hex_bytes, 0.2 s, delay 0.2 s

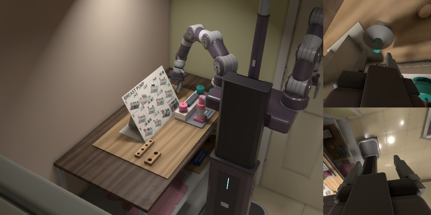R 782 1110 1684, 0 100 0, 85 0 -53, 94. L 77 1311 2027, -21 93 -31, 92 29 25, 54. Base. Camera 2250, 0 58 81, 100 0 0

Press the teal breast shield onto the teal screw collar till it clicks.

8008008008008008000008347F88C08008008006DA800800800
